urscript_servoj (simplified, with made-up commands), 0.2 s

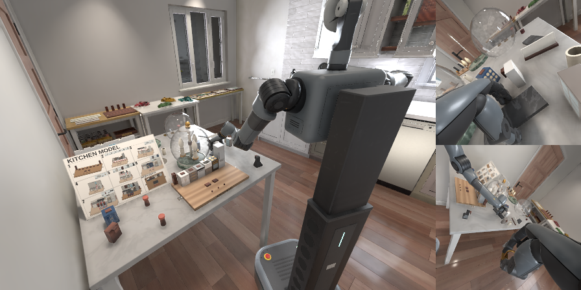R joints 28 84 -18 119 107 -66 -28, 511 -251 1205, 1 0 -100, 42 91 0, 1, tips 17 34 123, 25 59 124, 6 45 64, -14 43 56. L joints 27 16 -21 56 -13 -65 78, 653 321 876, 1 1 -100, -64 -77 -1, 62, tips 16 -7 123, 27 -84 125, 6 -85 124, -13 -40 66. Torso joints 829. Base. Camera -526 587 1524, 87 -20 -45, -25 -97 -5
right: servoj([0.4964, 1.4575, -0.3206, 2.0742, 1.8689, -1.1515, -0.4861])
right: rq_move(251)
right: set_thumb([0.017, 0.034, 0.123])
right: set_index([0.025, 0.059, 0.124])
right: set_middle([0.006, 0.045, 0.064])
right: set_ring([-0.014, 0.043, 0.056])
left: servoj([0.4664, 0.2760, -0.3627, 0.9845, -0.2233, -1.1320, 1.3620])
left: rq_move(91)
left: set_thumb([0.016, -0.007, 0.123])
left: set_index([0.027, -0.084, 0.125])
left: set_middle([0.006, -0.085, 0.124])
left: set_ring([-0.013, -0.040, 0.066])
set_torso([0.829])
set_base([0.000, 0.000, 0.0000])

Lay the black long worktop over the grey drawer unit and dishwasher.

right: servoj([0.5028, 1.4528, -0.3252, 2.0710, 1.8656, -1.1549, -0.4842])
right: rq_move(255)
right: set_thumb([0.019, 0.041, 0.121])
right: set_index([0.024, 0.053, 0.122])
right: set_ring([-0.013, 0.043, 0.057])
left: servoj([0.4697, 0.2740, -0.3671, 0.9691, -0.2278, -1.1226, 1.3706])
left: rq_move(138)
left: set_thumb([0.017, -0.013, 0.123])
left: set_index([0.027, -0.079, 0.125])
left: set_middle([0.006, -0.080, 0.124])
set_base([0.000, 0.000, -0.0004])
